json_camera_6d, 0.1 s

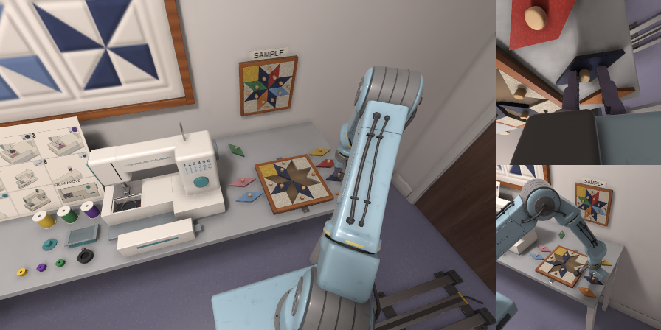R 347 33 904, -1 67 74, 100 5 -4, 25. Camera 717, 0 -67 -74
{"arm": {"position": [0.347, 0.033, 0.904], "rotation": [0.063, -0.742, 0.667, 0.998, 0.051, -0.038], "gripper": 0.025}}

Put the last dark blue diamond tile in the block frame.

{"arm": {"position": [0.347, 0.033, 0.904], "rotation": [0.064, -0.744, 0.665, 0.998, 0.052, -0.038], "gripper": 0.010}}
